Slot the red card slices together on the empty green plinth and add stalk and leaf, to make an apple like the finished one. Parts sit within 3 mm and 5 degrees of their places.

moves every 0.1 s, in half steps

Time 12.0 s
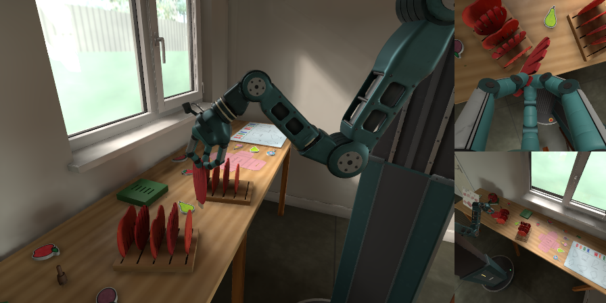C523 R485573398477592532591509540000t500489653i506504650m494503650e570560384

Rt498525484i494485494m519487485 B556498463
Rt498525484i494485493m519487484 B562498459
R498502500t498525484i494485493m519487484 B567497457
R498502499502502500500t498525484i495486494m519486484 B570497453
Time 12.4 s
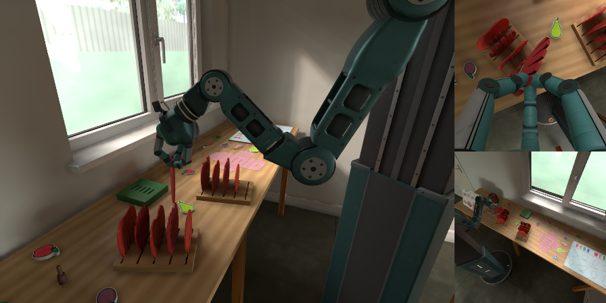C523 R465573400481592534595509529000t500489653i506503650m494503650e549560375

Rt498525484i495486494m519486484 B572497452
R498500500500500500500t498525484i495486494m519486484 B573497452
Rt498525484i495486494m519486484 B573496450
Rt498525484i495486494m519485484 B572496451
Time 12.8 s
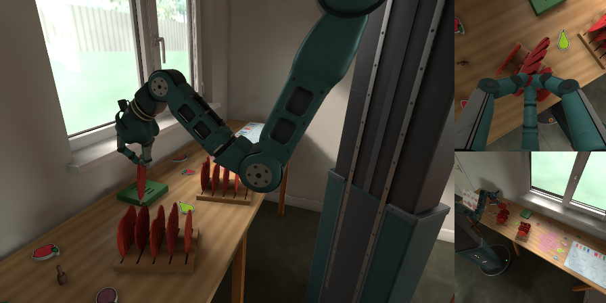C523 R442573404486592537599509514000t500489653i506504650m494503650e521560367

Rt498525484i495486494m519485483 B570497454
Rt498525484i495487494m519485483 B567497457
Rt498525484i495487494m519485483 B563497458
Rt498525484i495487494m519485483 B558497461
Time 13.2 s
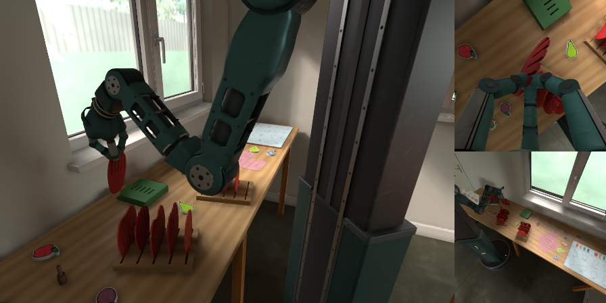C523 R422573410491592539600509501000t500489653i506504650m494503650e495560364

R502500501t498525484i495487495m519484483 B551498468
Rt498525484i495487495m519484483 B544498473
Rt498525484i495487495m519484483 B536499477
Rt498525484i495487495m519484483 B528499482
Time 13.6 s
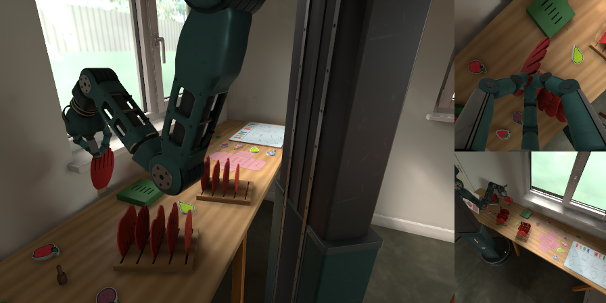C523 R409573416494592539599509493000t500489653i506504650m494503650e477560364

R504498499t498525484i495488495m519484482 B519499488
Rt498525484i495488495m519483482 B510499493
Rt498525484i495488495m519483482
Rt498525484i495488495m519483482
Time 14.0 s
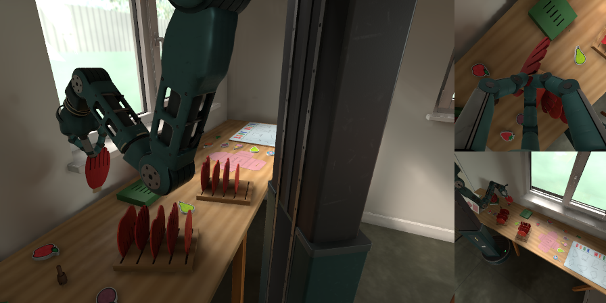C523 R406573417495592539599509492000t500489653i506504650m494503650e472560364

Rt498525484i496488495m519483482
Rt498525484i496488495m518483482
Rt498525484i496488495m518482482
Rt498525485i496489496m518482482
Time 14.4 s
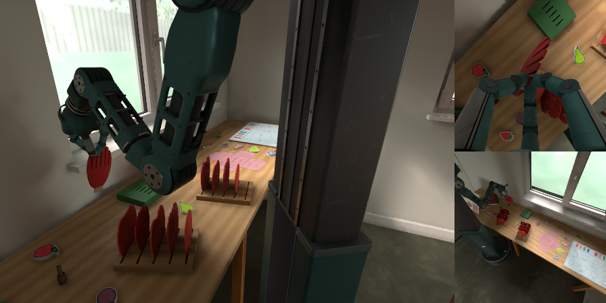C523 R407573417495592539599509492000t500489653i506504650m494503650e473560364

Rt498525485i496489496m518482482
Rt498525485i496489496m518482482
Rt498525484i496489495m518482481
Rt498525484i496489496m518481481
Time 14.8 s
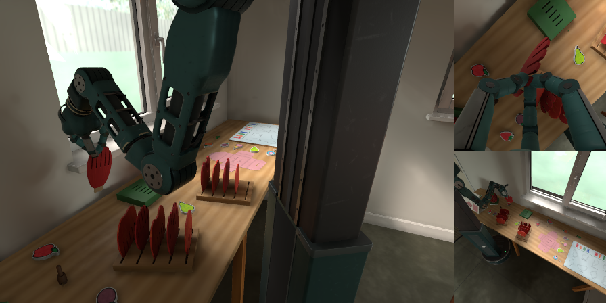C523 R407573417495592539599509492000t500489653i506504650m494503650e473560364

R500502502t498525484i496489496m518481481 B500500500
R502510516502502501500t498525484i496489496m518481481
R504522534503506505500t498525484i496489496m518481482
R509536555506510507500t498525484i496489496m518481482
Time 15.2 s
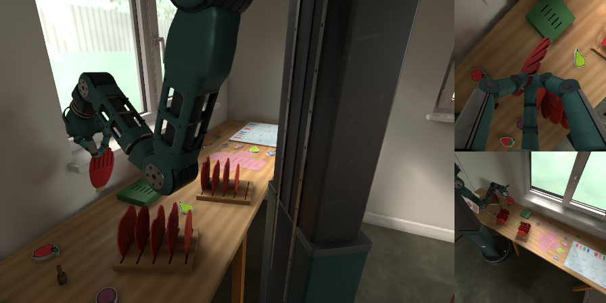C523 R407576422494591541599511489000t500489653i506504650m495503650e474560364

R514548571506514507500t498525484i496489496m518481482
R517554584505516505500t498525484i496489496m518481482
R519556590505516503500t498525484i496489496m518481482
R521556592502516501500t498525484i496489496m518481482
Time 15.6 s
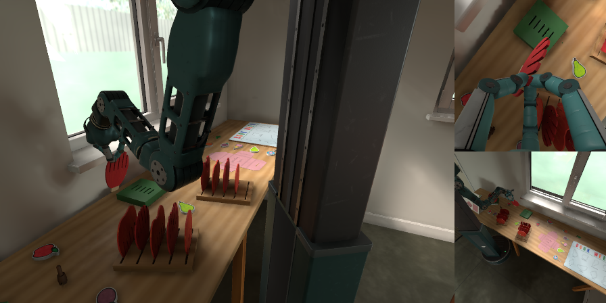C523 R411588440496590544597514478000t500489653i506504650m495503650e476560367

R526554593500516498500t498525484i496489496m518481482
R528550594494516493500t498525484i496489496m518481482
R529550592490516490500t498525484i496489496m518481482
R530546585488516491500t498525484i496489496m518481482
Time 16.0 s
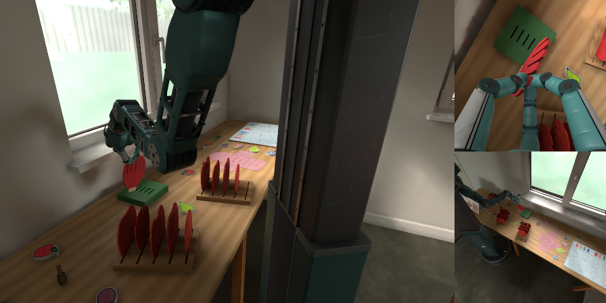C523 R417599459506592539594508467000t500489653i506504650m495503650e472556378

R530542575488514491500t498525484i496489496m518481482
R523530556490510492500t498525484i496489496m518481482
R517518537492506494500t498525484i496489496m518481482
R510508518t498525484i496489496m518481482
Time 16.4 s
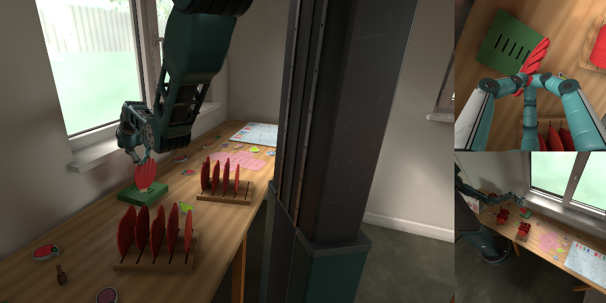C523 R422605469514594531592500460000t500489653i506504650m495503650e468549389

Rt498525484i496489496m518481482
Rt498525484i496489496m518481482
Rt498525484i496489496m518481482
Rt498525484i496489496m518481482
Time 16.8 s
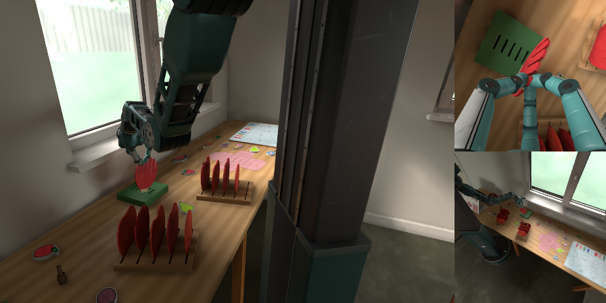C523 R422605469514594532592500460000t500489653i506504650m495503650e468549390

R498500499507500496500t498525484i496489496m518481482
R498500499515500492500t498525484i496489496m518481482
R497500495522498491500t498525484i496489496m518481482
R497500495526496490500t498525484i496489496m518481482
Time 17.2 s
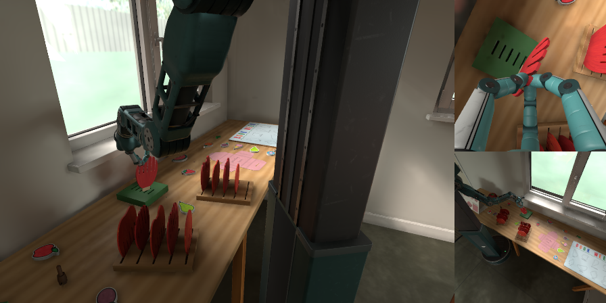C523 R422605469518589542592500461000t500489653i506504650m495503650e468550387

R499502494528496487500t498525484i496489496m518481482
R499500496528496487500t498525484i496489496m518481482
R497500497522496491500t498525484i496489496m518481482
R498500499517498494500t498525484i496489496m518481482
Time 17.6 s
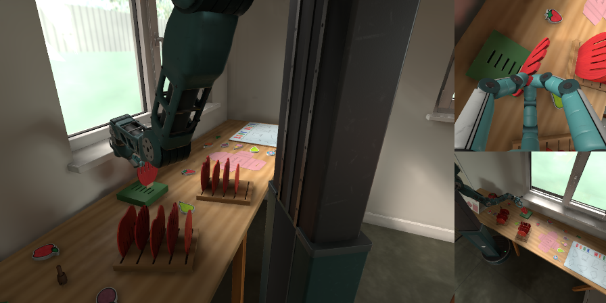C523 R421604469522578558593500464000t500489653i506504650m495503650e468554380

R498500499509498496500t498525484i496489496m518481482
Rt498525484i496489496m518481482
Rt498525484i496489496m518481482
Rt498525484i496489496m518481482
Rt498525484i496489496m518481482
R500510500t498525484i496489496m518481482
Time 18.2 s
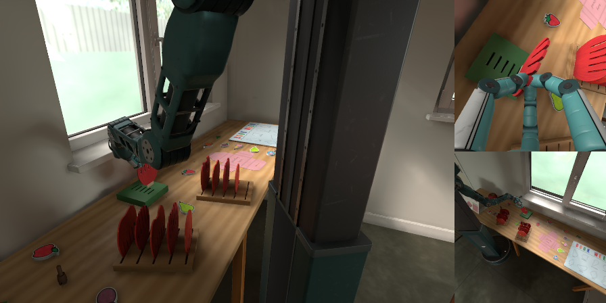C523 R421605469523577560593500464000t500489653i506504650m495503650e468554379

R500520500t498525484i496489496m518481482
R501522498t498525484i496489496m518481482
R500518498t498525484i496489496m518481482
R500512498t498525484i496489496m518481482
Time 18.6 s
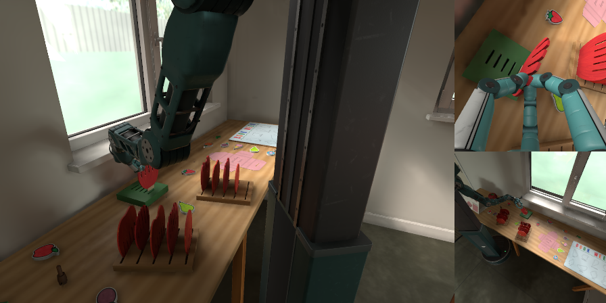C523 R421609469523577560593500464000t500489653i506504650m495503650e468554380

R500504500t498525484i496489496m518481482
Rt498525484i496489496m518481482
Rt498525484i496489496m518481482
Rt498525484i496489496m518481482
R500502500500502500500t498525484i496489496m518481482
Rt498525484i496489496m518481482
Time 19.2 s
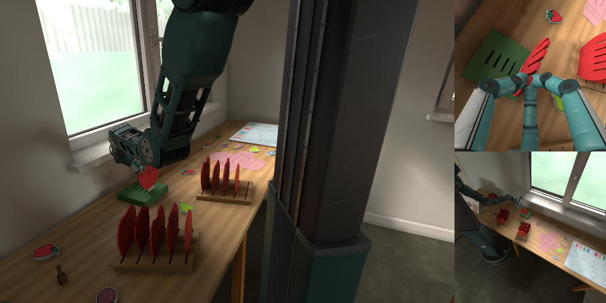C523 R421609469524577560593500463000t500489653i506504650m495503650e468554380

R500502500t498525484i496489496m518481482
R500504498t498525484i496489496m518481482
R500504498t498525484i496489496m518481482
R500506500t498525484i496489496m518481482
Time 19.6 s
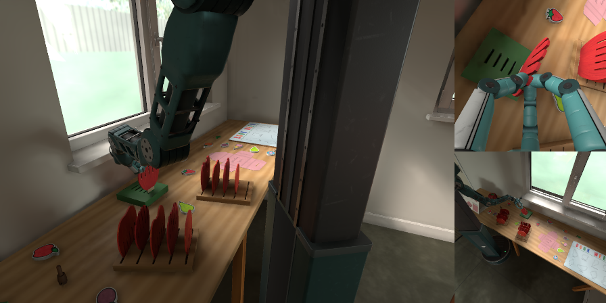C523 R421610469524577560593500463000t500489653i506504650m495503650e468554380

R500506500t498525484i496489496m518481482
R500506500t498525484i496489496m518481482
R500508500t498525484i496489496m518481482
R500510500t498525484i496489496m518481482
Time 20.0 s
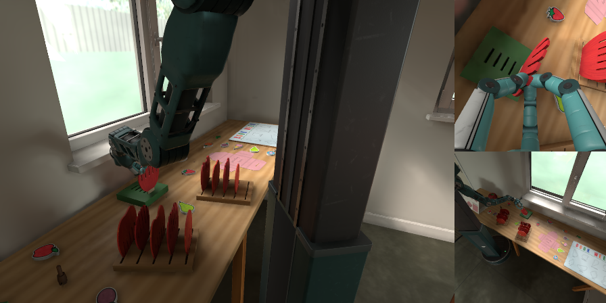C523 R421612469524577560593500463000t500489653i506504650m495503650e467553380

R500512502t498525484i496489496m518481482
R500514502t498525484i496489496m518481482
R500514502t498525484i496489496m518481482
R500510502t498525484i496489496m518481482
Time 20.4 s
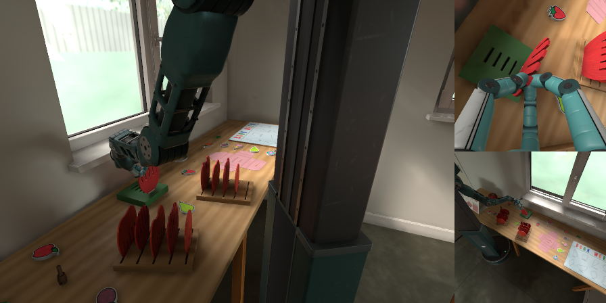C523 R421614469524577560593500463000t500489653i506504650m495503649e467553381

R500506502t498525484i496489496m518481482
Rt498525484i496489496m518481482
Rt498525484i496489496m518481482
R502502500t498525484i496489496m518481482
Rt498519489i496494497m514485487
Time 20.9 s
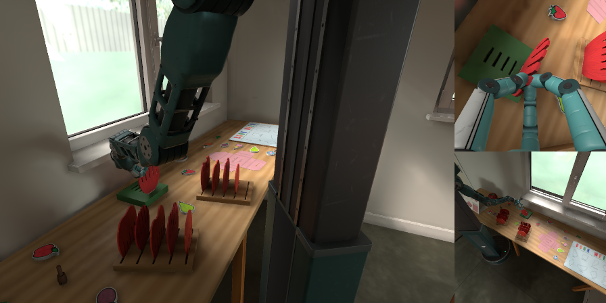C523 R421615469524577560593500463000t500489653i506504650m495503649e467553381

Rt499507497i499497499m505495496
Rt500499500i501500500m499500500
Rt500499500i501501500m499501500
Rt500499499i502501500m498501500
Rt500499499
